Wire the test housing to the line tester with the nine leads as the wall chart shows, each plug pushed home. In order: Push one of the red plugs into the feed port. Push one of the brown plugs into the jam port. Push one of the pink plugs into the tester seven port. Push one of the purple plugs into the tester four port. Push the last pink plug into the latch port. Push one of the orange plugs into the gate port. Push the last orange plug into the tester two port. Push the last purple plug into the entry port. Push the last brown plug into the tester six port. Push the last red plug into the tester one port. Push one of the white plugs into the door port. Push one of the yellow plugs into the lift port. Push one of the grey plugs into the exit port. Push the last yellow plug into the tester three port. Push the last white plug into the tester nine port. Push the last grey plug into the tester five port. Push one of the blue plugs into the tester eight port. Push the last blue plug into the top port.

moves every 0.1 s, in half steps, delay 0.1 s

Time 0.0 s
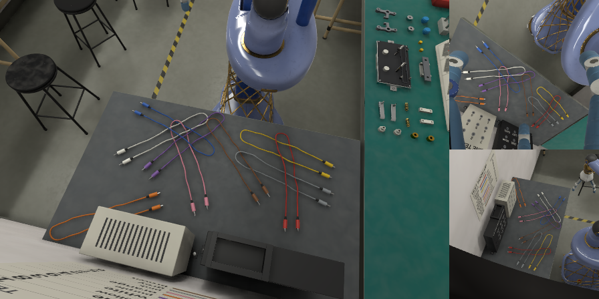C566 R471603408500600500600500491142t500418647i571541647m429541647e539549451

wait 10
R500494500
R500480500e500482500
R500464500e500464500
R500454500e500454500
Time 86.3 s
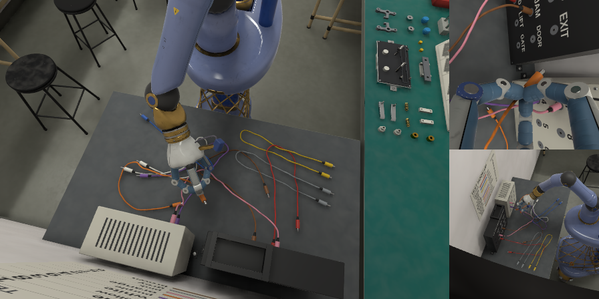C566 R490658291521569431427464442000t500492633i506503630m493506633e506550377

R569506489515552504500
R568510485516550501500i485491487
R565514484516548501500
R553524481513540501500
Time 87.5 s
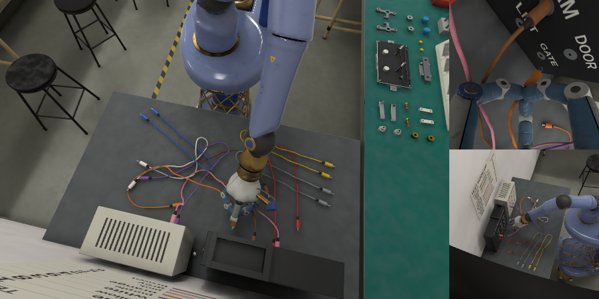C566 R510682279481582447405471490000t500492633i506503631m493506633e532569366

R494530485
R496514491t500513490i486492489m517488484
Rt500511491i489494491m514489487
Rt500511492
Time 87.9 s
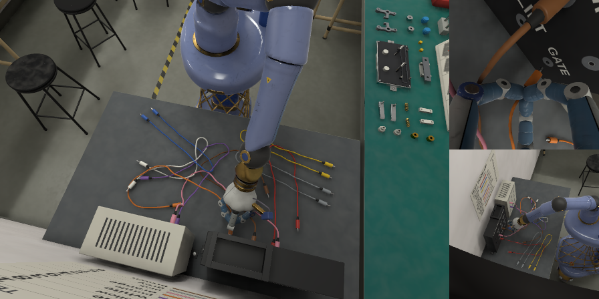C566 R508689276481582446405471490000t500492633i506503631m493507634e532575361

hold
hold
hold
hold
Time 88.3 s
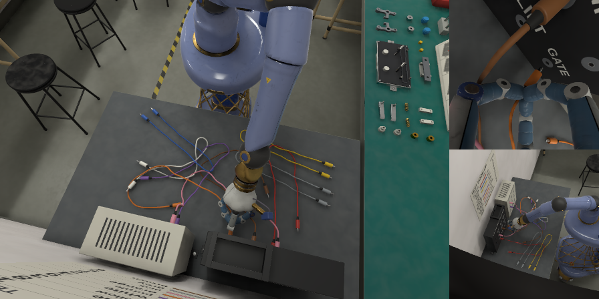C566 R508689276481582446405471490000t500492633i506503631m493507634e532575361

hold
R499502496496506501500
R500504490494512502500
R502502489t500512491i488493490m515489486
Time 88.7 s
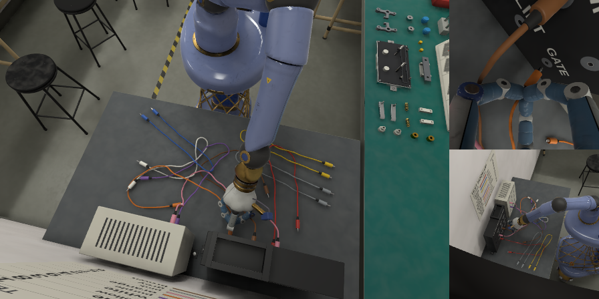C566 R508689275480581445405471492000t500492633i506503631m493507634e533576361

R499500491t500511492i489493491m514489487
R497498492498500501500
R499500491
R499500491
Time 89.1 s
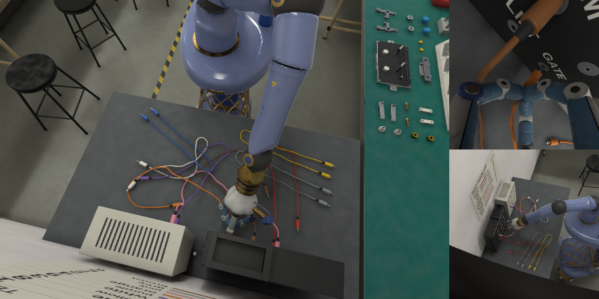C566 R508689273477580445405470496000t500492633i506503631m493507634e535579361

R497500492
Rt500513490i487493489m516488485
Rt500514489i486492488m517487483
Rt500515488i484491486m519487481
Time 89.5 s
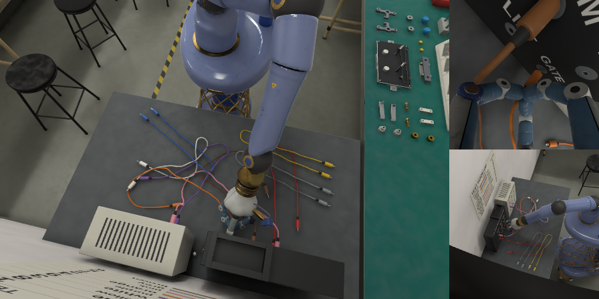C566 R508689272477580445405470496000t500492633i506503631m493506634e535579360

hold
R499500496497500500500
R499502498490496503500
R499502498480492507500
R499500498477490509500t500514489i486492488m517488483e578554529
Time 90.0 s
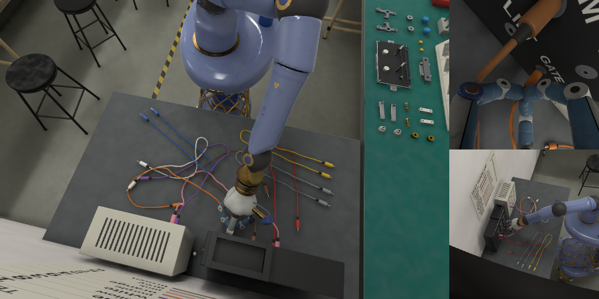C566 R508689272477575438406467495000t500492633i505503631m493506634e541583362

R498498494477490509500i485491487m518487482
R499498491485492506500t500515488i484491486m519487481
R496498488
R495500484
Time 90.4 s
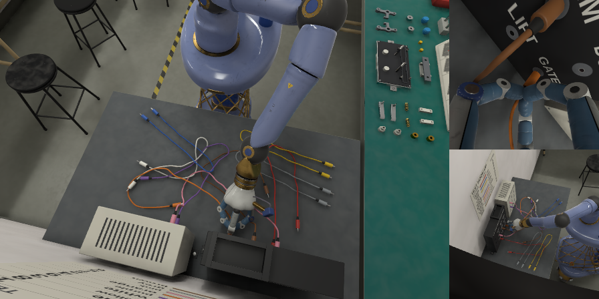C566 R508689271478567429407463493000t500492633i505503631m493506634e551591366

R495500484
R496500488
hold
hold
